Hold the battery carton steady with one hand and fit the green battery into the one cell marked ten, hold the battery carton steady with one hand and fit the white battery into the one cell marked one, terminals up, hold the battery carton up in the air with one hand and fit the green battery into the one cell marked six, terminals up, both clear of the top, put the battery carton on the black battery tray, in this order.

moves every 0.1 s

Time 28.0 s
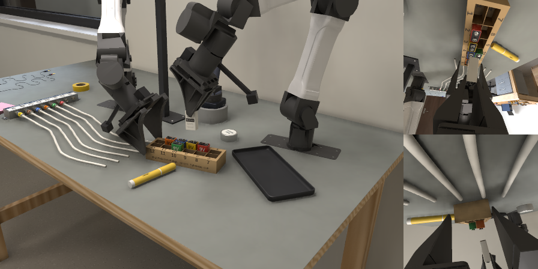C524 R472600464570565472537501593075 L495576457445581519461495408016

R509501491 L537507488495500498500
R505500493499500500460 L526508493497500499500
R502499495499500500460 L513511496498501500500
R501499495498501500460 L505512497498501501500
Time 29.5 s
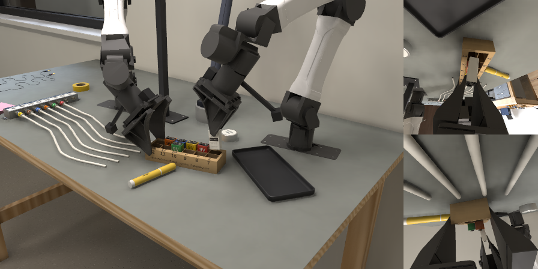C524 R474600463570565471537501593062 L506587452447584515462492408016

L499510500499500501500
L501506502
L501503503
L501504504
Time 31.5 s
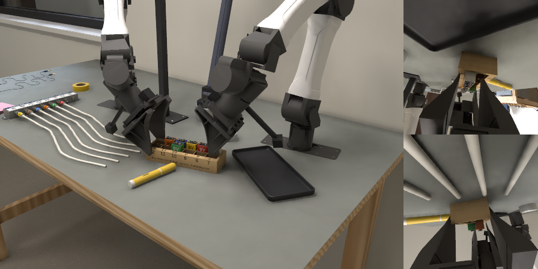C524 R474600463570565471537501593062 L506596451440575527462503408050

L500503501501500501536
hold
hold
hold
L500500497500500504500
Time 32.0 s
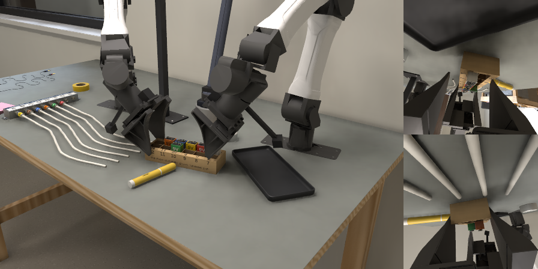C524 R474600463570565471537501593062 L506596451440575528462504408074

L499497494501500508500
L499496492501500510500
L499498494502500509500
L499507496
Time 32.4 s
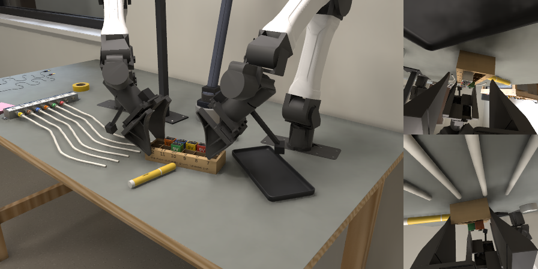C524 R474600463570565471537501593062 L506595449433568530462503407074

L499516498501501504500
L500520501501501502500
L500518502
L499512501
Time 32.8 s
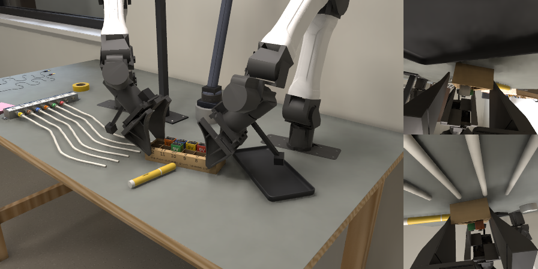C524 R474600463570565471537501593062 L506601449432567530462502408074

L499508501
hold
L500503501
hold
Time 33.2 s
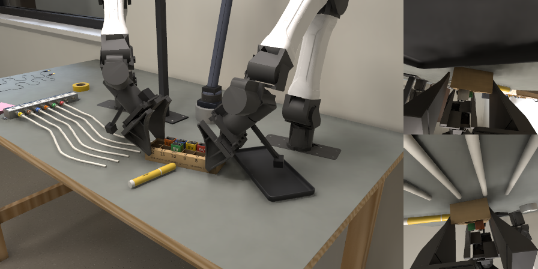C524 R474600463570565471537501593062 L506602449432566530462502408074

L499502502501500500460
L499501502501500500460
L500501501501500500460
L500501501501500500490
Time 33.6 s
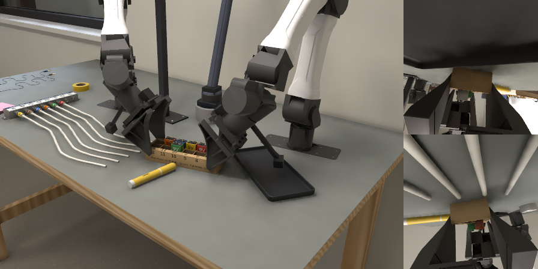C524 R474600463570565471537501593062 L506602449432567530462502408062

L499501502501500500490
L500501502501500500490
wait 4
R502499496498500500513
hold
hold
hold
R498496499
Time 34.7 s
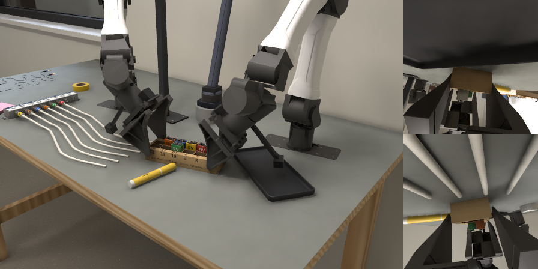C524 R474600462570565471537502593075 L506602449432567530462502408062

R492488501499499499500
R487482505499499498500
R484477504
R491474498497503499500
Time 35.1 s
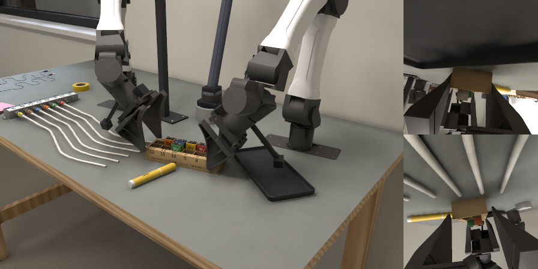C524 R470597464571565472537500593075 L506602449432567530462502408062

R502471492497509500500
R509464488499519502500 L497491500500500502500
R515457488502526504500 L493473498498501504500
R519453487503531504500 L490461499497499505500
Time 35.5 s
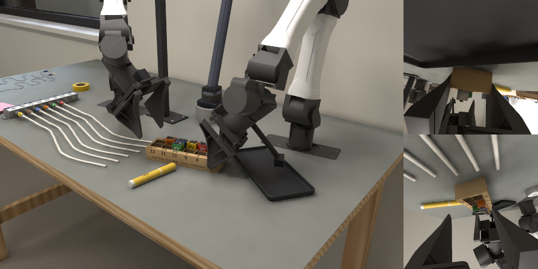C524 R472586462561568459556499583075 L507601450432567531462504408062

R519454486504532503500 L486457500496494507500
R517460488504530503500 L483463507496489507500
R514465490503525502500 L481469513497484507500
R511478492502518502464 L480476518499479507500
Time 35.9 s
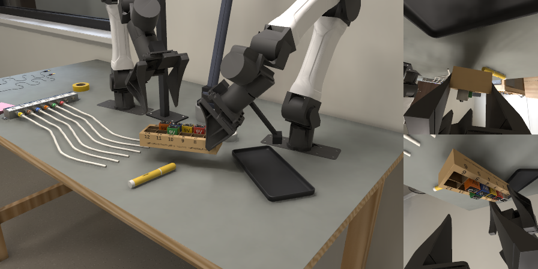C524 R478571457539572442584499555075 L504590452428567518476500403062

R509492492501513501500 L479481523500476507500
R506506495501508501500 L477480524501474508500
R503516499502504501500 L475474523501473510500
R501516500 L475473520500473510500
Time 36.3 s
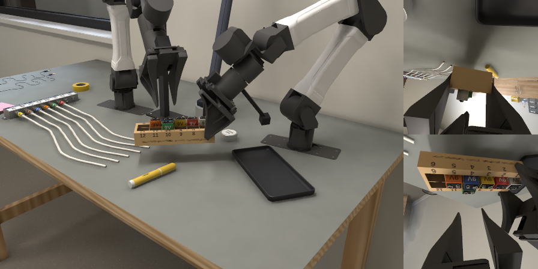C524 R481570456531573439590499544039 L501588462428569494512503401062

R500514501 L477477519500476509500
R500509500501501501500 L478479516501481508500
L478478512501486509500
L479478507500491510500
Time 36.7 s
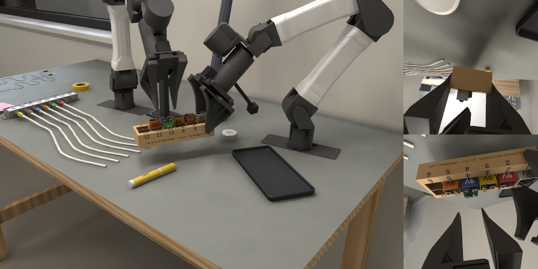C524 R481572456531573439590499544039 L499589469434571476537503407062

L481478502
hold
hold
hold
R503508503500501498500
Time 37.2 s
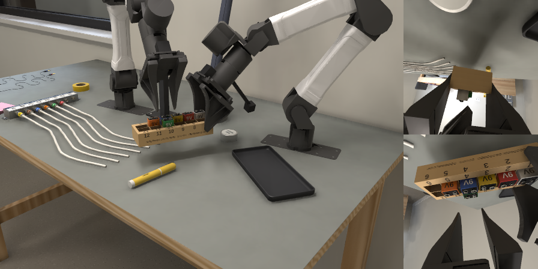C524 R481572456531573439590499544039 L499588470434570475539503408062

R505512506499501496500
R505519507500501497500
R504520505501500498500
R503514501
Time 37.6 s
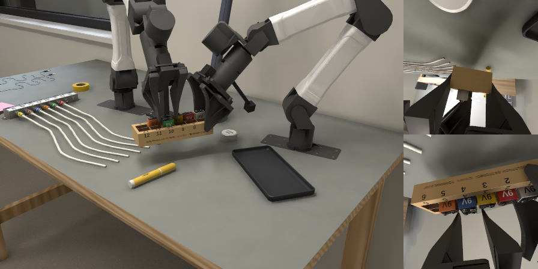C524 R482580458532573440590496543039 L499588470434570475539503408062

R503510499
R503509500500500499500
R501509501
hold
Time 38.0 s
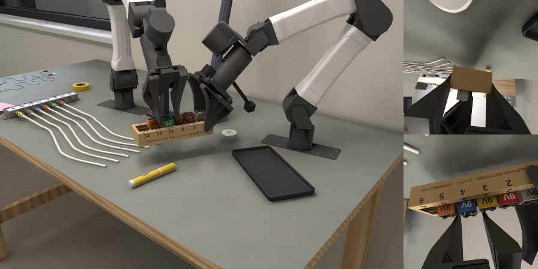C524 R482581457533572438590496543039 L499588470434570475539503408062

hold
R502506501501500500477
hold
hold
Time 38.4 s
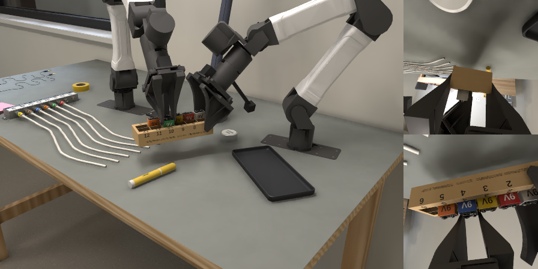C524 R482581457533572438590496543025 L499588470434570475539503408062

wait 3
R500490499500500499500
R498475498499500499500
R499465498498499499500
R499462498
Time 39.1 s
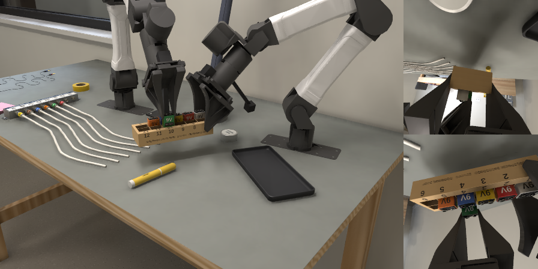C524 R481576457532573439590496543025 L499588470434570475539503408062

R500463497498500499500
R501467496499500499500
R501471496
R499476497499500500500
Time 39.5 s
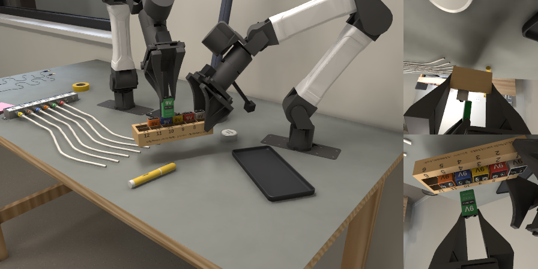C524 R481566457532572439590496543025 L499588470434570475539503408062

R495483498500501501500
R490488498500501503500
R482495497501501506500
R474499496502501509500
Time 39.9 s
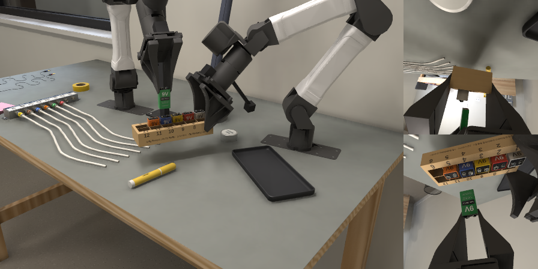C524 R478562457529574440590499543025 L499588470434570475539503408062

R470501496503501510500
R470502496503500510500
R477506496502500508500
R483510496501501506500
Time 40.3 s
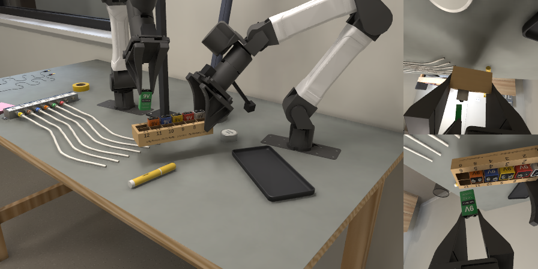C524 R468564456521579443590507543025 L499588470434570475539503408062

R490509497499501503500
hold
R495505499498500501500
R496500499
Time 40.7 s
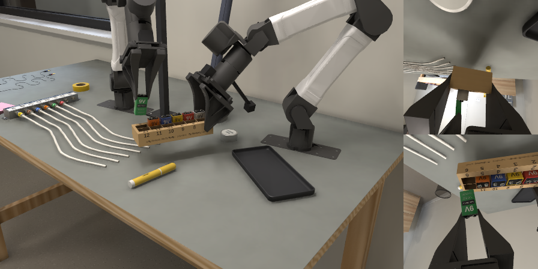C524 R466567456519580443590509543025 L499588470434570475539503408062

hold
L483480498
R498497498 L483480498499497509500
R499507497499501499500
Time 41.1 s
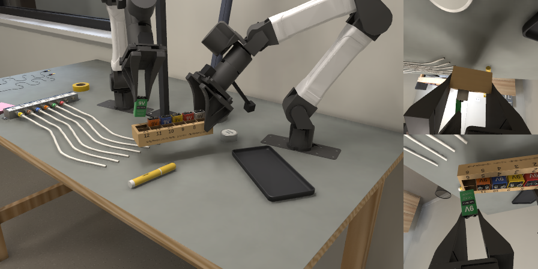C524 R466568456519580443590509543025 L498588470434570474539503408062

R500517497500501498500
R502519498
R503517499500500499500
R503508500499500500500
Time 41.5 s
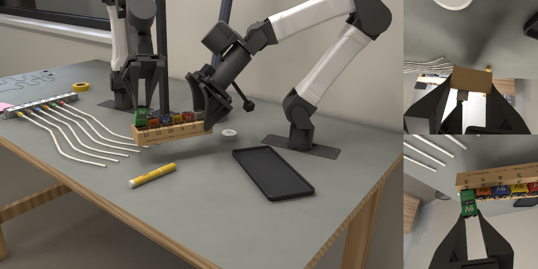C524 R467573456519580444590508542025 L498588470434570474540503408062

R504501500498500500500
R506501498
R507502497
R503502497498501497500
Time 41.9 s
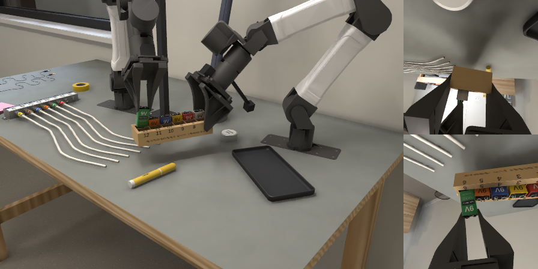C524 R468574456519580443590509543025 L498588470434570474540503408062

R500503498497501493500
R496505500494500488500
R493505501493499484500
R494505501494499487500
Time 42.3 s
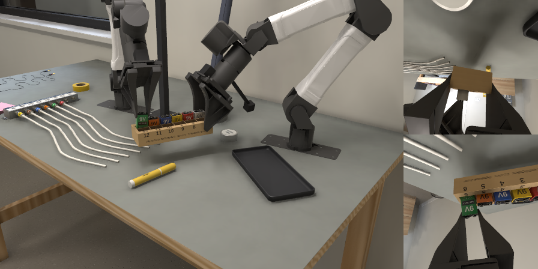C524 R466577456528574439591500542025 L498588470434570474540503408062

R497508500
R499509499499500498500
R500507500
R501507500
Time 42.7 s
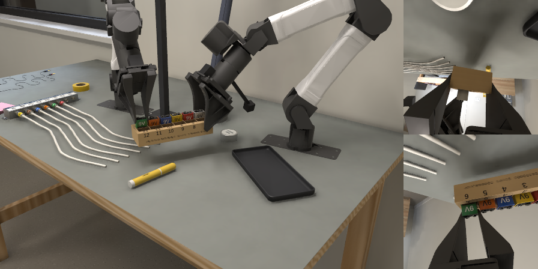C524 R466580456533571438590496543025 L498588470434570474540503408062

R501509500
hold
hold
hold
R500505500500500501510
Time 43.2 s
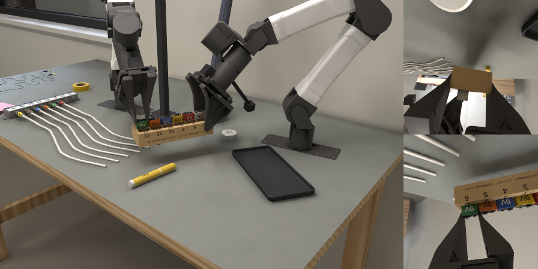C524 R466581456533571438590496543025 L499588470434571474540503408062

R500505500500500501505
hold
hold
R501500501500500499500
R501491501499499499500
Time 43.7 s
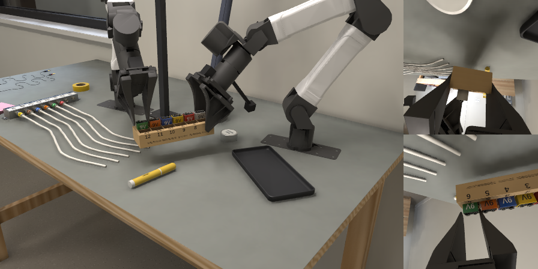C524 R466581456532571437590497543030 L499588470435571474540502408062

R501484502
R500478504
R499474510 L484481492499495510500
R496475520499499499500 L489485482499490510500
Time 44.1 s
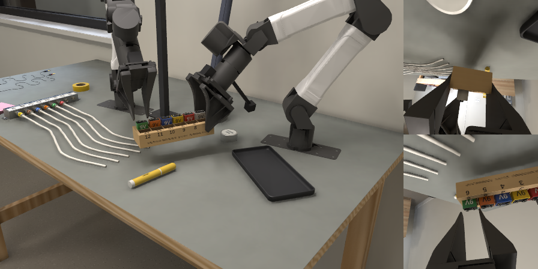C524 R465577458532572438590496543030 L499588470435571473540502409062

R493475527500499499515 L493489469499483509500
R492477530 L496493457498476508500
R492480526 L497495451498473508500
R494483520500500500500 L497496448497472509500
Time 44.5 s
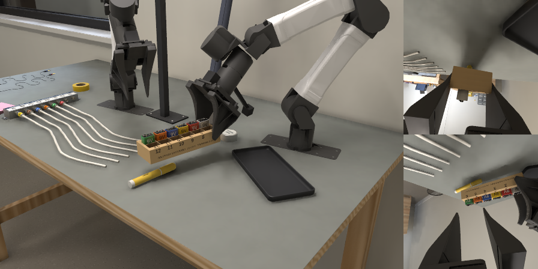C524 R462567467533571438590496544045 L502591458444572459561502421062

R497488513 L495494448496473509500
L492490450495475510500
R499493502 L492491456495478510500
L493494464495483510500
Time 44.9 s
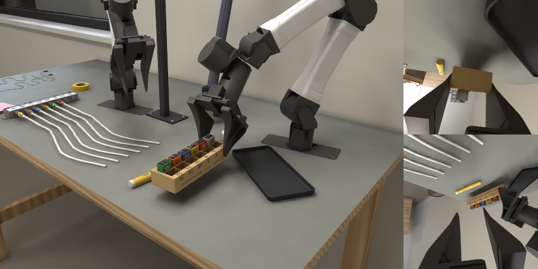C524 R462566470533572439590496543045 L506595443459572444582501442062

L492498473495487509500
L490504480
L490506486
L490505488495496507500
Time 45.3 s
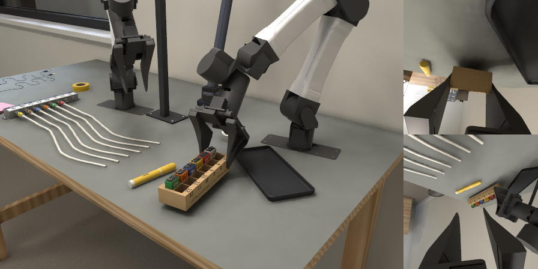C524 R462566470533572439590496544045 L507600438463571440586502450062

L491501490
L493499491496497506500
L497500494498497503500
L500503496499498501500
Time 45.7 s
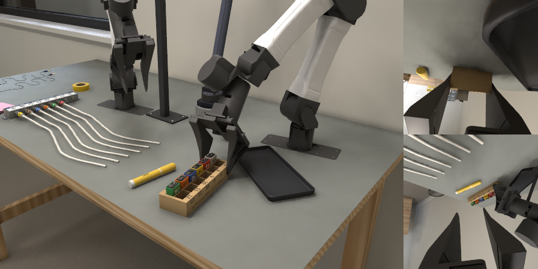C524 R462566470533572439590496543045 L506603438463571440587503450062

L502504497499498500500
hold
hold
L502504497499498499513
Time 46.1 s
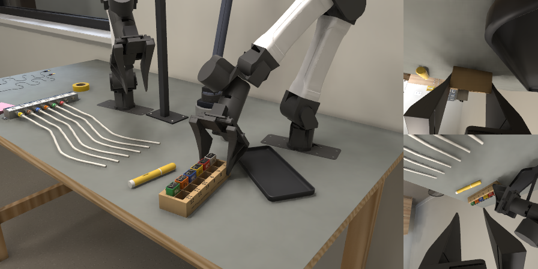C524 R462566470533572439590496543045 L506603438463570440587503450063

hold
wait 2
L500499498499499501500
L499492499500500502500
L496485499500501502500
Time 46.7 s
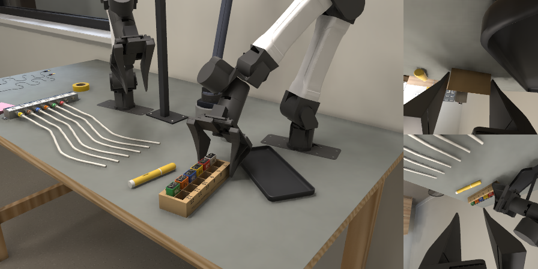C524 R462566470533572439590496543045 L507604438464571440587502450075

L491484494500501503500
L485488485499501503500
L482495475
L479499467500502501500
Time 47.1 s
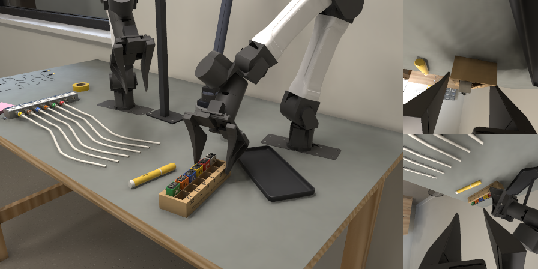C524 R462566470533572439590496544045 L503600433462570440586503450075

L479501466
L480502469
L484503477
L488502484
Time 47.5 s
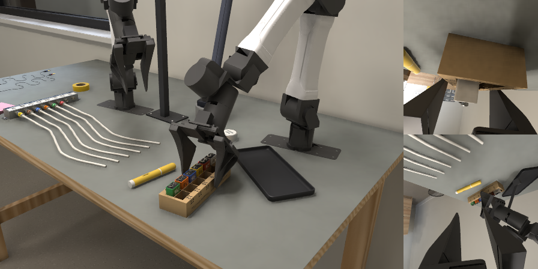C524 R462566470533572439590496543045 L498602423462571440586504449075

L492500490
L494498494
hold
L495497496
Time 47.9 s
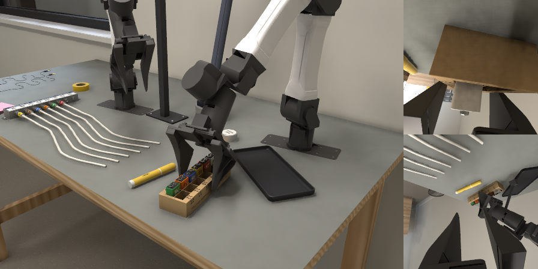C524 R462566470533572439590496544045 L497603421462571440586504449075

L495497496499501502460
L495497496499501502460
L495498497499501501460
L496498497499501501490
L496498497500501501490
L495498497500501501490
hold
L496498497
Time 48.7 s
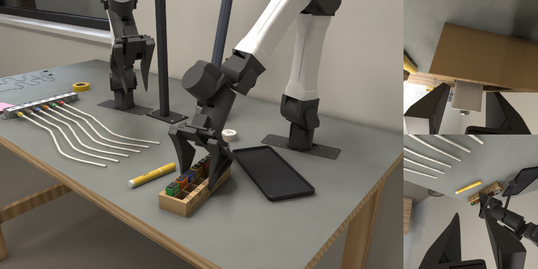C524 R462566470533572439590496543045 L496603420461570440586504449062

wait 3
L493479496497500504500
L492462495495498506500
L498454497495494506500
L504454500495490507500
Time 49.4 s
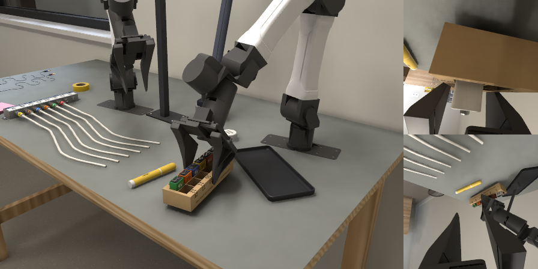C524 R462566470533572439590496543045 L498598422464571440587502451062

L517463506496484506500
L530472511496477505500
L538480514496473504500
L545488517497471503500
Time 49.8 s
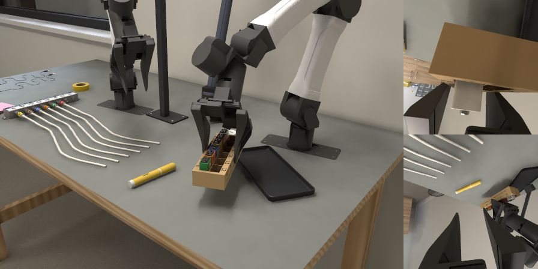C524 R462566470533572439590496543045 L511590428481571432597503475062

L548495519498471501500
L550499519497471500500
L546502517496473501500
L540504513495476501500
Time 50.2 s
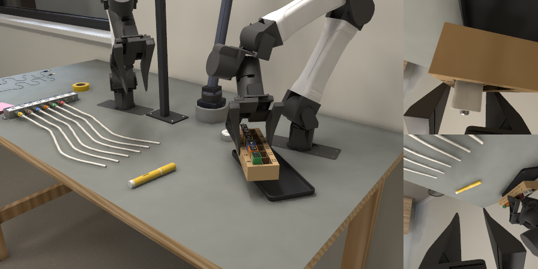C524 R462566470533572439590496543045 L530592437508572432599500512062

L529503508495482501500
L518501503496488501500
L509498499
hold
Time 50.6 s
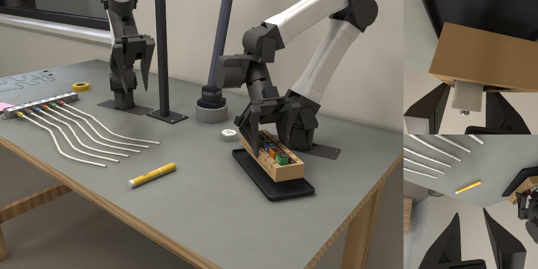C524 R462566470533572438590496543045 L539595441520572434596500529062

hold
hold
L501501494
L501507493
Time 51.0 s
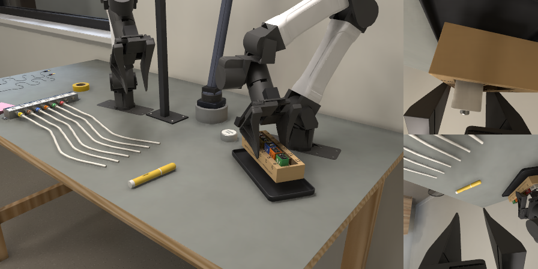C524 R462566470533572438590496543045 L539596441520572434596500529062

L500510492
L499510491
L499509491
L499507492
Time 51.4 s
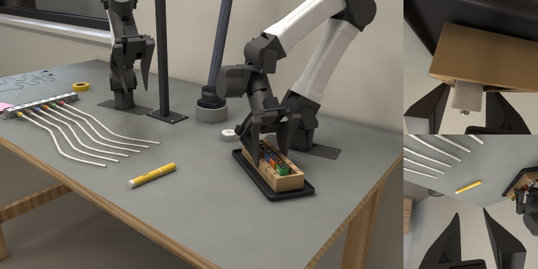C524 R462566470533572438590496543045 L539601440520572434596500529062

L500504494497500500500
L500502496498500500500
L501502497
L502503498499500500500
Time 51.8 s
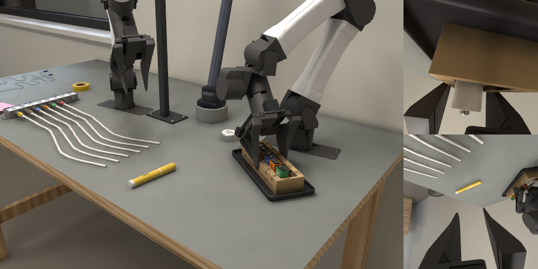C524 R462566470533572438590496543045 L539602440520572434596500529062

hold
hold
L502503499499500499500
hold
hold
L500500500500500500500
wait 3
L500500500500500500511
hold
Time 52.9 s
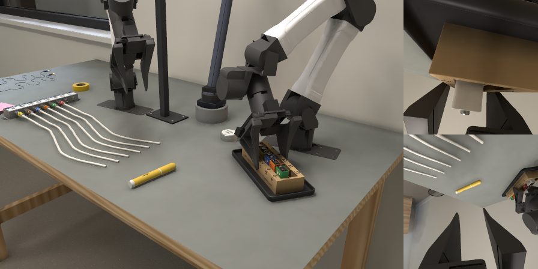C524 R462566470533572438590496544045 L539602440519572434596501529073

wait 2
L500499500
L501490500499500499500
L501478499
L498467497499500501500
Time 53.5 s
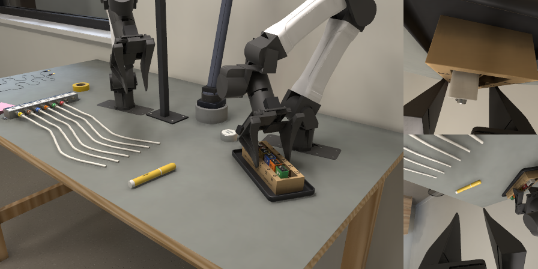C524 R462566470533572438590496544045 L540599440521572434596499529073

L493462496500501502500
L491458492501501501500
L489455487
L489457485
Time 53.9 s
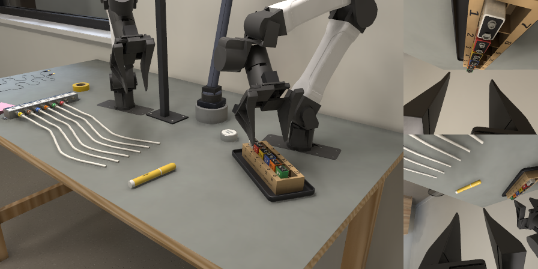C524 R462566470533572438590496544045 L536584437518572433596502528073

L491461488
L494470492502501499500
L495479495
L497489498
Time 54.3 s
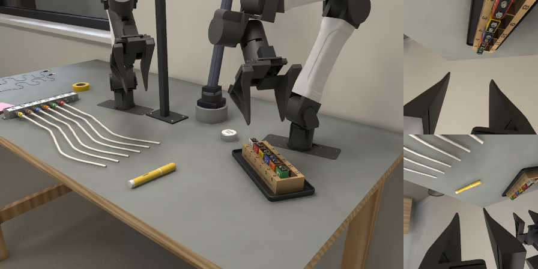C524 R462566470533572438590496543045 L533572432518572433596501528073

L499495499
hold
hold
hold
